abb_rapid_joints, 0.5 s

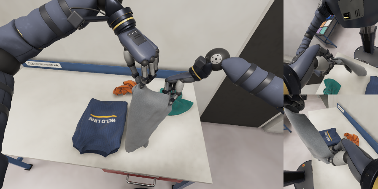R joints 72 42 -71 98 108 -68 8, 466 -65 1190, -53 22 -82, 57 81 -15, 0, tips 14 37 125, 21 51 126, 4 50 125, -13 47 122, -28 49 109. L joints 95 32 -72 97 130 -87 -54, 413 41 1342, -3 -4 -100, 59 81 -5, 0, tips 20 -43 123, 22 -61 127, 4 -54 125, -12 -50 122, -27 -53 110. Torso joints 895. Base. Head 6 49. Camera 128 8 1603, 66 6 -75, 10 -100 0
T_ROB_R: MoveAbsJ [71.7,42.3,-71.2,97.8,107.6,-68.3,7.7], vmax, fine, tool0;
T_ROB_R: g_MoveTo 0.0;
T_ROB_R: Set_thumb [13.5,36.8,125.0];
T_ROB_R: Set_index [21.3,51.3,125.9];
T_ROB_R: Set_middle [4.3,49.5,125.2];
T_ROB_R: Set_ring [-12.8,47.3,121.9];
T_ROB_R: Set_little [-27.6,48.9,109.1];
T_ROB_L: MoveAbsJ [95.0,32.1,-72.4,97.0,130.4,-86.9,-54.3], vmax, fine, tool0;
T_ROB_L: g_MoveTo 0.0;
T_ROB_L: Set_thumb [19.7,-43.3,122.6];
T_ROB_L: Set_index [22.0,-60.6,126.7];
T_ROB_L: Set_middle [3.9,-53.7,124.5];
T_ROB_L: Set_ring [-12.3,-50.2,121.6];
T_ROB_L: Set_little [-27.4,-52.5,109.6];
Set_torso [894.5];
Set_base [0.0,0.0,0.0];
Set_head [5.7,48.7];

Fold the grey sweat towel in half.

T_ROB_R: MoveAbsJ [76.7,50.6,-72.0,109.0,96.3,-66.2,24.7], vmax, fine, tool0;
T_ROB_R: Set_thumb [17.7,66.0,112.4];
T_ROB_R: Set_index [19.2,33.6,117.9];
T_ROB_R: Set_middle [4.8,43.3,121.9];
T_ROB_R: Set_ring [-12.8,48.1,121.9];
T_ROB_R: Set_little [-27.5,48.8,109.1];
T_ROB_L: MoveAbsJ [96.4,36.2,-74.8,102.2,125.8,-76.9,-41.6], vmax, fine, tool0;
T_ROB_L: Set_thumb [17.5,-58.0,116.2];
T_ROB_L: Set_index [19.8,-44.7,120.7];
T_ROB_L: Set_middle [4.4,-50.1,122.7];
T_ROB_L: Set_ring [-12.3,-50.4,121.6];
T_ROB_L: Set_little [-27.3,-52.9,109.6];
Set_head [5.6,48.7];
